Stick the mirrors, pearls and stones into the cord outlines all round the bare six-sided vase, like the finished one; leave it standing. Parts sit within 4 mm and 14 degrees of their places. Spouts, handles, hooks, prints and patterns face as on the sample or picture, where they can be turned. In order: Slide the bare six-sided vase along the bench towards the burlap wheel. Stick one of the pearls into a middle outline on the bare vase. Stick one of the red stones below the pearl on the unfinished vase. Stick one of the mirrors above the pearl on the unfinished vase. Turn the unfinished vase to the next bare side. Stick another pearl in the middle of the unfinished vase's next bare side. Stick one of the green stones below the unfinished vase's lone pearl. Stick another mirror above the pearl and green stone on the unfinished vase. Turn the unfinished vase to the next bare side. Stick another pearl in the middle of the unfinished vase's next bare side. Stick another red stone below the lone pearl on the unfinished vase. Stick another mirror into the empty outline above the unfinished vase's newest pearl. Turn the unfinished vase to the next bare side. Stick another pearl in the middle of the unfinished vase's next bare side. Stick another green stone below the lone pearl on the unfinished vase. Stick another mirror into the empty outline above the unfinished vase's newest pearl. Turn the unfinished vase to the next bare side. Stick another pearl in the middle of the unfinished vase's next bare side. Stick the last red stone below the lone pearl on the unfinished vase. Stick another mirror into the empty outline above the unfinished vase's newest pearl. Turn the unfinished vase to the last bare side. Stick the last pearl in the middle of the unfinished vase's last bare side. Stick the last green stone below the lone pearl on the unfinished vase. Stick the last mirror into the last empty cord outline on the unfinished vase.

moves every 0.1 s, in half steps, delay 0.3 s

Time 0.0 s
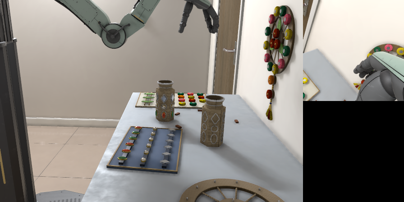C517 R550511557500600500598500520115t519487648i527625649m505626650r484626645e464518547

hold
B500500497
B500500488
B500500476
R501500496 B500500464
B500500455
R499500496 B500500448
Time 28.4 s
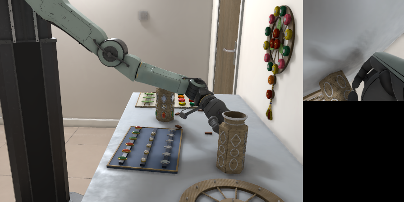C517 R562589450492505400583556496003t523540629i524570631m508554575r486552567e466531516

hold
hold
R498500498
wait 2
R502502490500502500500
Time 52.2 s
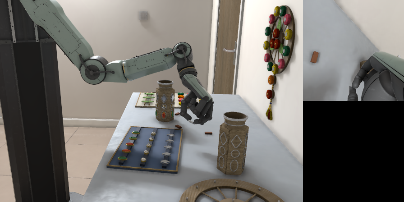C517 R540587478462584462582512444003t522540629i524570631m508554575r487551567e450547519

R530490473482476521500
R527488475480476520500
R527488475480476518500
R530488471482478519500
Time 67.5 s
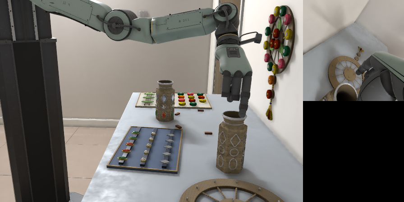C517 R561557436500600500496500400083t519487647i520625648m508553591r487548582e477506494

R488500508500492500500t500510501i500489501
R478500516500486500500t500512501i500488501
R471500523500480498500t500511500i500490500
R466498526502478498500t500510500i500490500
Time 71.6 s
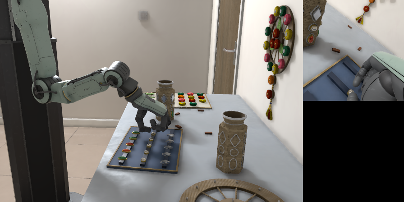C517 R504602488501600507600499508006t522538628i524574630m508552589r486548580e401568516

Rt500502500i500498500
Rt500504500i500495500
Rt500504500
Rt500503500i501495500
Rt500498500i501495500
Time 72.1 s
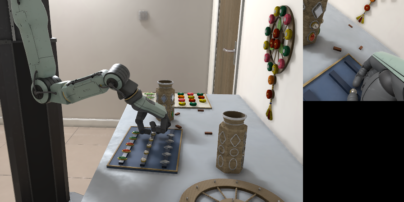C517 R504603488501600507600498508005t523539628i524573630m508552589r486548580e401568516

Rt500500499i500498499r500500499
Rt500503498i500497497m500500497r500500497
Rt501506497i501496496m500500496r500500496
Ri501495497m500500496r500500496
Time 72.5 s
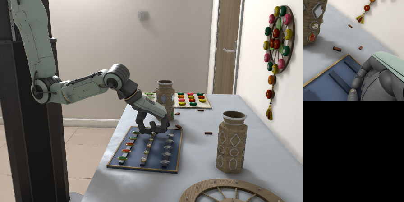C517 R505603488501600507600498508002t522540629i525569631m508552589r486548580e401568516

Rt501507498m500500496r500500497
Rm500500496r500500497
Rm500500496r500501497
Rt500506497m500500496r500501497
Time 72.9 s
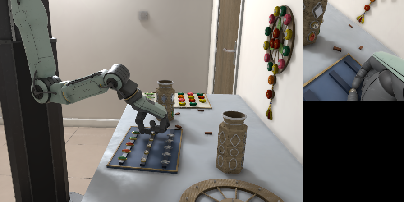C517 R504603488501600507600499508002t523540629i524569630m508552584r486548575e401568516

R502500498500500502500m500500496r500501497
R502498498499500514500
R504496501498500520500i501494497m500501497r500501497
R504488501499500516500
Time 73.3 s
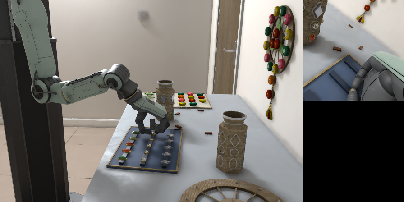C517 R504603488500600507600499508001t523540629i524570631m508552579r486550571e401568516

R502480500496500509500
R506470499485496505500m500501499r500501499
R513466498475492505500
R531472490470490508500
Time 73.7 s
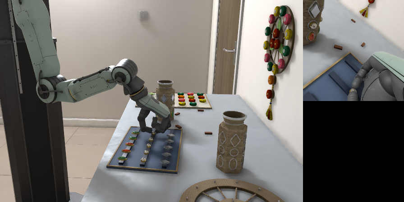C517 R505601488489599505599511508002t523541629i524570631m508553576r486551568e408566513

R546480483467490510500
R555486478466490507500
R556490476466490507500
R554492476466490507500
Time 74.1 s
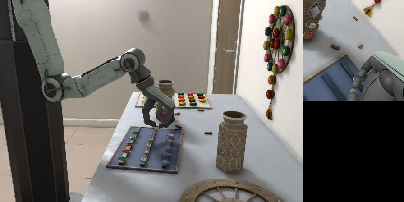C517 R511595485483597483598519512002t523540629i524570631m508554575r486551567e416564513

R553492478466490506500
R553494478466490507500
R554494476466490507500
R554494474466490506500
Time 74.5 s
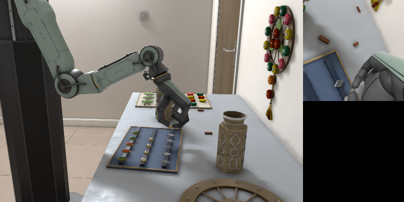C517 R523592478480588458595528513002t523540629i524570631m508554575r486551567e428560514

R554494476464488505500
R554494476464488507500
R554496476466490507500
R554496474466490506500
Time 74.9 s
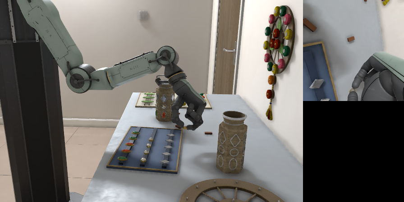C517 R535590472479573435592537511002t523540629i524570631m508554575r486551567e438555515

R554496472466488506500
R557498469466488506500
R558498467468488506500
R552502465470488506500
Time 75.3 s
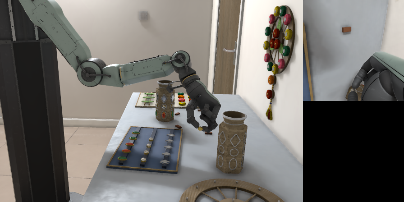C517 R547588465480552417589545507002t523540629i524570631m508554575r486551567e448549517

R544506466468490506500
R533510468468490506500
R522514470470490506500
R512518472472490507500
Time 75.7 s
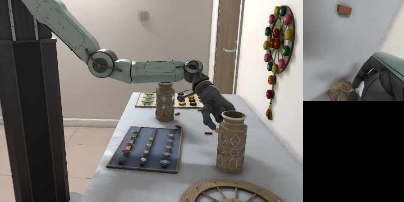C517 R558587457485529406586551502002t523540629i524570631m508554575r486551567e459539517

R503518474476490506500
R499514484485494503500
hold
hold
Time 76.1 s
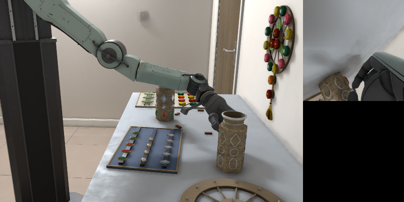C517 R562589451490507401583555496002t523540629i524570631m508554575r486551567e465532516

hold
R498502487
R498502477500498500500
R499500475
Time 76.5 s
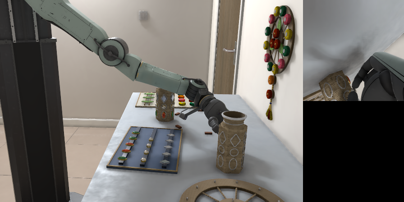C517 R562589450491505401583555495002t523540629i524570631m508554575r486551567e467531516

R498500481
R498500487
R500500492t499507496i501495498
R501500494
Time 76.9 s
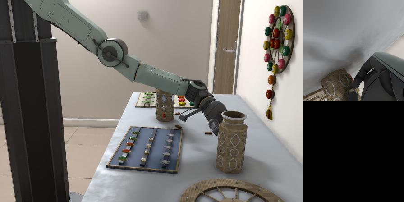C517 R562590446492505400583555496002t523540629i524570631m508554575r486551567e466531513

R501500496
R499500496
Rt500505498i501496498
Rt500501499i500498499
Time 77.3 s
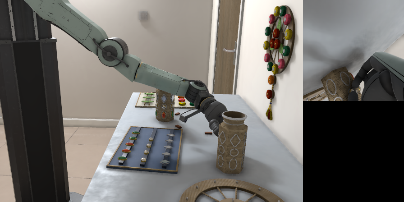C517 R562590444492505400583555496002t522541628i524570631m508554575r486551567e466530513

Rt500499500i500501500
hold
Rt500499500i500502500
Rt500498500i499503500m500499505r500499504
Rt500499500m500499507r500499506
Ri500501500m500500507r500499506
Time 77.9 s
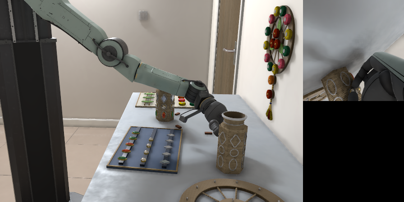C517 R562590444492505400583556496004t522540628i524571631m508554576r486551568e466530513

Rm500500507r500499506
Rm500500503r500499506
Rm500500503r500499505
Rt501499500i500501499m500500503
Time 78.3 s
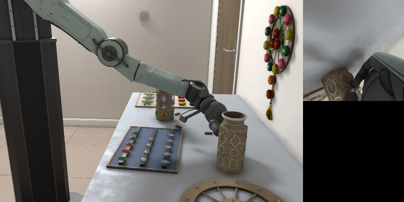C517 R562590444492505400583556496005t522539628i524573631m508553584r486550575e466530513

R498498512503502496500
R491496523504506493500t500499500m500500502
R479492524507512485500m500499502
R470488518511518478500
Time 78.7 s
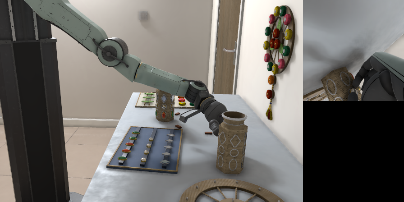C517 R562590445491506401584555496006t523538628i524574630m508553588r487549580e465531513

R467488514513522476500
R469490512513524476500
R471492513511524474500
R473492513511522474500
